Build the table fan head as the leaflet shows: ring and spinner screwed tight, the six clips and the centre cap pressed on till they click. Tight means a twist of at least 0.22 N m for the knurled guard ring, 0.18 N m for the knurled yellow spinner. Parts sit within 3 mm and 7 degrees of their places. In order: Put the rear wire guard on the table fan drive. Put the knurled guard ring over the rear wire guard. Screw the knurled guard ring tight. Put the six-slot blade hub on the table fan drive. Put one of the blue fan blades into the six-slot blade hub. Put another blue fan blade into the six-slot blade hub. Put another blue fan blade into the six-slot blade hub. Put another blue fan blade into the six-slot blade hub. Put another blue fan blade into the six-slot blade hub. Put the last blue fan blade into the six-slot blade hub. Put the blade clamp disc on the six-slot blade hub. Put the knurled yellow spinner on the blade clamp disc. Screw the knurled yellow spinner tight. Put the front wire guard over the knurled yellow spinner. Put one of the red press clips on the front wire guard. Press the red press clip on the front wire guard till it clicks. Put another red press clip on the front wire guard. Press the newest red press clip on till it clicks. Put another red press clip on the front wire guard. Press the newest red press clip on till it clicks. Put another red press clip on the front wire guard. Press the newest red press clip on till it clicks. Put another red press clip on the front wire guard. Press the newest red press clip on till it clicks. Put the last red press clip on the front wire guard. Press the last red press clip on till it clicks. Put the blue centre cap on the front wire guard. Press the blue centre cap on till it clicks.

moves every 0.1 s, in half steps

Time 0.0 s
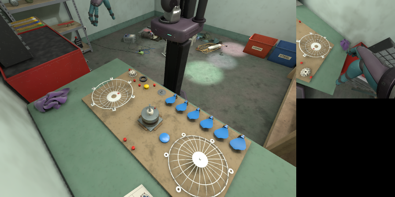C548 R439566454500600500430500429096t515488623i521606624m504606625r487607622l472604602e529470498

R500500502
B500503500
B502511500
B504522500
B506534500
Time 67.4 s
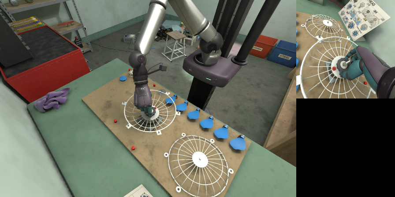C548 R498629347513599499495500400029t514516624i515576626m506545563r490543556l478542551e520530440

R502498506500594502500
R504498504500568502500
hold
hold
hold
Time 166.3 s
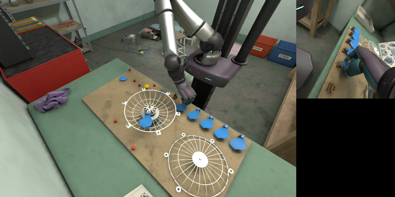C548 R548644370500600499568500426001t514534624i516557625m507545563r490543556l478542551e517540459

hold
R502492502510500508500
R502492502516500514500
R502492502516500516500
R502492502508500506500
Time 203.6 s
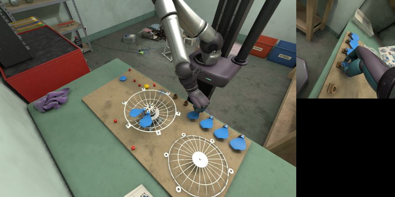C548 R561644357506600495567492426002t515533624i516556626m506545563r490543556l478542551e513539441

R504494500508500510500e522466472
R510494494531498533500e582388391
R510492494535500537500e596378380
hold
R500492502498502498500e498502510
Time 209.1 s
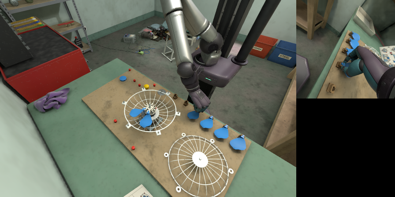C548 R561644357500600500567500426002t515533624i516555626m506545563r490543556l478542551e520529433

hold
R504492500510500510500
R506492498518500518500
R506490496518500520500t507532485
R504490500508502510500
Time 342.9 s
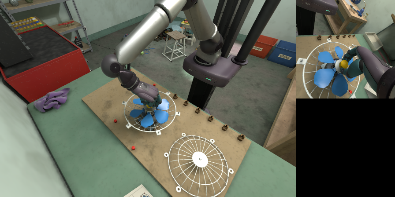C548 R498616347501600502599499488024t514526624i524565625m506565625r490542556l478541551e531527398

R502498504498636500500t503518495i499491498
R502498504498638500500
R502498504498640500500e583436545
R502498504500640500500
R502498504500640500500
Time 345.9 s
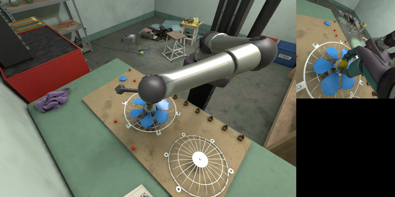C548 R498616347498600501517499599023t515527625i524565626m506565625r490542556l478541551e580558348

R500500502500540498500
hold
R502498502500506498500
hold
hold
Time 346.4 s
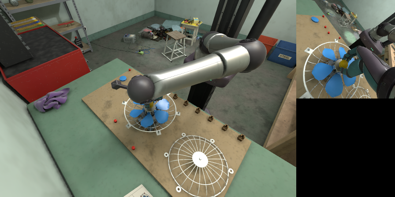C548 R498616347499600502534499594024t516527625i524565626m506565625r490542556l478541551e575559348

Rt502516495i499491497m500492497
Rt501507498i499496499m500496499e496492504
Rt500499500i500501500m500501500e494486506
Rt500497500i500503500m500503500
Rt500496500i500504500m500505500
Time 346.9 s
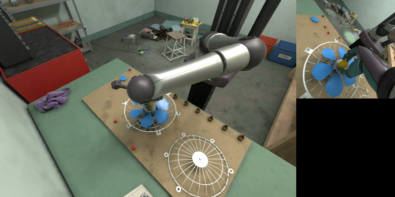C548 R498616347499600502534498594027t516525625i524567626m506567626r490542556l478541551e575558349

Rt500493500i499508500m500508500r500498502l500499502
Rt499496500i500505500m500505500r500498506l500498505
Rl500499504
Rl501498503
R500500502500484500500t500501500r500500502l501499504e510484506
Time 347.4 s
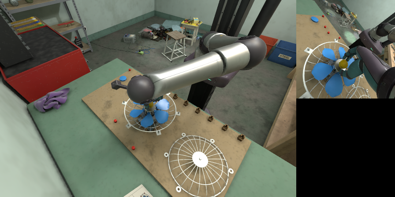C548 R498616347499600502534498594039t515520625i524574626m506573625r490540562l478540555e574557349

R500500502500460500500r500500502
R500498502500426500500r500500502
R502498504500398500500r500500502l500500501
R502498504500378500500r500500502l500500501
R502498504500364502500
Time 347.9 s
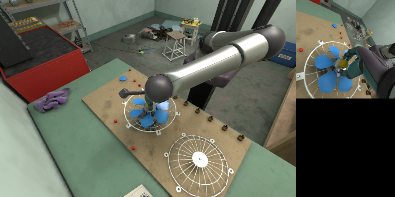C548 R498616347499600501484499599038t515520625i524574626m506573625r490540565l479539559e587550352

R500498504500358502500r500500501
R502498504500354502500
R502498504500354502500
R502498504500356502500
R502500504500364502500
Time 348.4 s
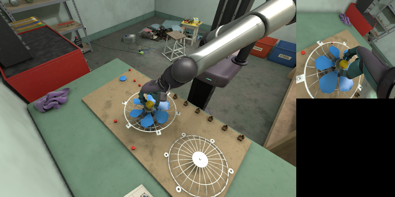C548 R498616347500600499411500546038t515520625i524574626m506573625r490540566l479539559e601529370

R500500504500374502500
R500500504498386502500
R500496504498406502500e400426622
R500494504498428502500
R500494504498442502500
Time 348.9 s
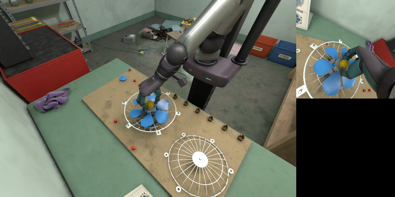C548 R499616347500600499408500462038t515520625i524574626m506573625r490540566l479539559e582509396

R500496504498448502500e427478577
R498496504498450500500
R500496504498448500500e435490567
R500494502498446500500
R500496502498444500500e445500551
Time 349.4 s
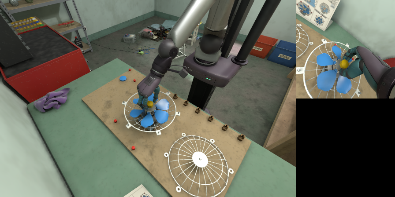C548 R499616347501600499428500431038t515520625i524574626m506573625r490540566l479539559e568506410

R500496502498444500500
R500498502498444500500
R500498502498432500500
R500498502498406500500
R498498502498380500500
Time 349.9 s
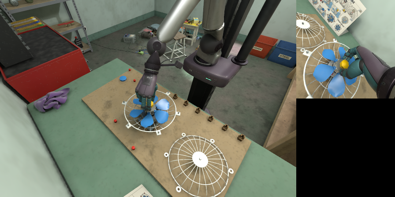C548 R499616347501600499467500406038t515520625i524574626m506573625r490540566l479539559e557508417

R498498502498364500500
R498498504500356500500
R500500504500354500500
R500502504500354500500
R500502504502354500500
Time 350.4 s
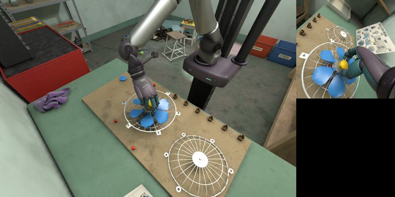C548 R498616347501600499562499421038t515520625i524574626m506573625r490540566l479539559e536518414

R500502504502356500500
R502502504502360502500
R502502504502372502500
R502500502502392502500
R502500502502418502500
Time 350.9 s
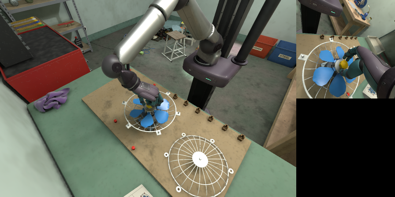C548 R498616347501600499600499504038t515520625i524574626m506573625r490540566l479539559e524531404

R502500502502450502500
hold
hold
hold
Rt500504500i500495500m500496500
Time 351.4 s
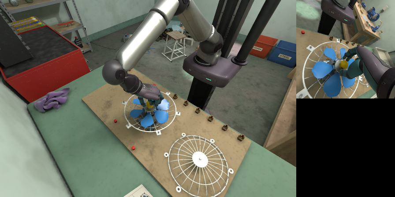C548 R498616347500600500597500526038t515520625i524574626m506573625r490540566l479539559e524533400

Rt500506500i500494500m500495500
Ri499494500m500495500
Rt500505500i499493500m500495500
Rt499500500i500494500m500495500
Rm500495500
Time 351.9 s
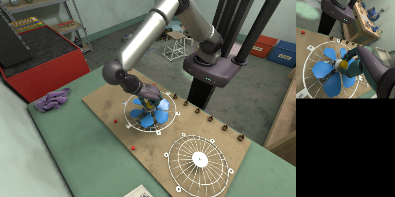C548 R498616347500600500597500526026t515525625i524566626m506567626r490540566l479539559e524533400

Rt500504499i500497499m500499499
Rt501511498i499496499m500498499r500500499l500501499
Rt501516496i499494498m500496498r500500497l501500497
Rt501516496i499493498m500494498l501501497
Ri499492497m500493497r500500497
Rr500500497l501501498
R502498502500502500500l500500498
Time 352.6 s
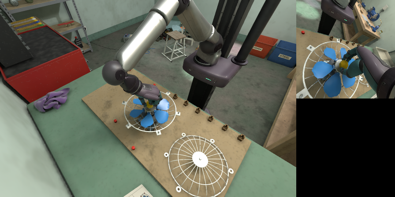C548 R498616347500600500597500526023t516526624i524564625m507565625r490540562l479540556e524533400

R500498502500518500500r500500497l500500498
R500498502500542500500
R500498502500576500500m499494498r500501497l500501498e509474532
R502498502500604500500
R502498500498624500500
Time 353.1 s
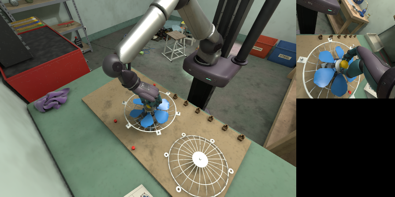C548 R498616347500600501598500482023t515527624i524564625m506566625r490541558l479541553e525529405

R502498502498636500500t502514496i498492498r500501498l500501498
R500498502498642500500
R500498502498644500500
R500498502498644500500t503515497r499502499
R500498502500644500500
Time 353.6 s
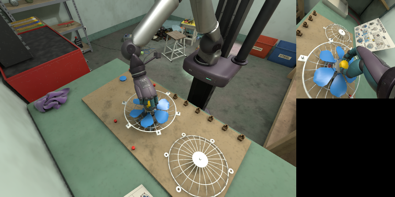C548 R498616347500600500537500407023t515526624i524564625m506565625r490543556l478542551e539516416

R500498502500646500500
R500498502500644502500
R502498504500624502500
R502498504500596502500
R502498504500574502500
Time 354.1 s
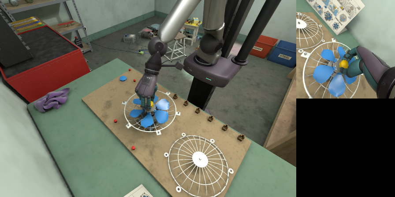C548 R498616347501600500455501411023t516527625i524565626m506566625r490543556l478542551e559507416

R502500502500564502500
R502500502500560502500
R502500502500558502500t501513496m500492497
R502500502502556502500e569508433
R502500502502556500500
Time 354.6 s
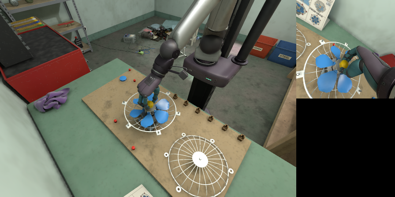C548 R498616347501600499418500442023t516528624i524565626m506566625r490543556l478542551e572506406

R500498502502556500500e569518429
R500498502502558500500
R500500502502572500500e588542401
R500500502504590502500
R500498502502608502500
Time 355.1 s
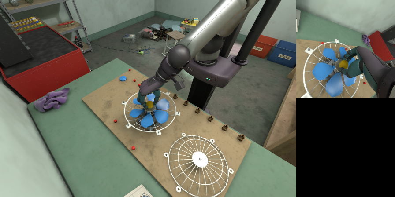C548 R498616347501600499402501482023t516527624i524565626m506566625r490543556l478542551e588513389

R502496502502624502500e586608361
R502498502502636502500
R502498502502642500500
R502498502502644500500
R502498502500644500500
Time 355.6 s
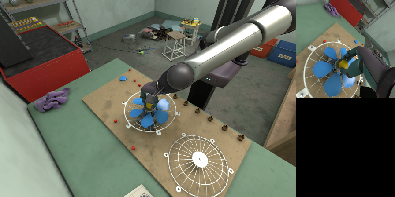C548 R498616347500600500436500577023t516527624i524565626m506566625r490543556l478542551e598536362

R502498502500644498500
R502498502500640498500
R502498502500626498500
R502498502500606498500
R502498502500576498500
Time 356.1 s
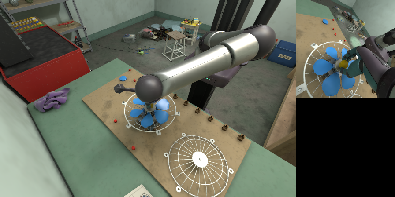C548 R498616347499600500515500599023t516527624i524565626m506566625r490543556l478542551e578551352

R502498502500544498500
hold
R502498502498506498500
hold
hold
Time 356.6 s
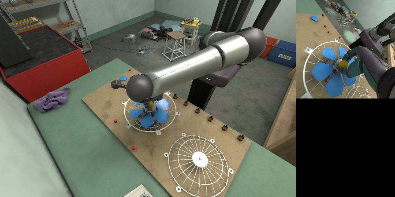C548 R498616347500600501535500594023t516527624i524565626m506566625r490543556l478542551e573552351

Rt500511497i499492498m500495498
Rt500504499i500497499m500498499
Rt500499500i500501500m500501500
Rt500497500i500503500m500503500
Rt500495500i499505500m500505500
Rt499493500i499509500m500507500r500499502l500499501
Rt499496500i499507499m500505500r500498506l501498505
Rt499499500i500503500m500502500r500498504l500499504
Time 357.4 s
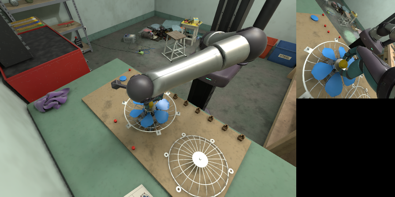C548 R499616347500600500534500594039t516520624i524574626m506573625r490542558l478540553e573552351

R498498504500496500500r500499507l500499503
R500498504500478500500i500499500r500499505l501498503
R500498504500454500500
R502498504500422500500r500500502l501499502
R500498504500394500500r500500501l500500501e592464517
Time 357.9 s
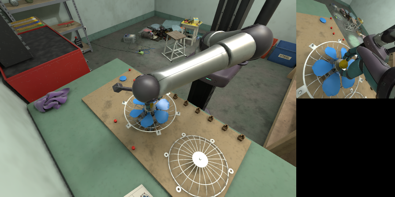C548 R498616347500600500514500599038t515520624i524574625m506573625r490540565l479538558e578550352

R500498502500374500500
R500498502500362502500l500501501
R500498502500358502500
R502498504500354502500l500501501
R502498504500354502500
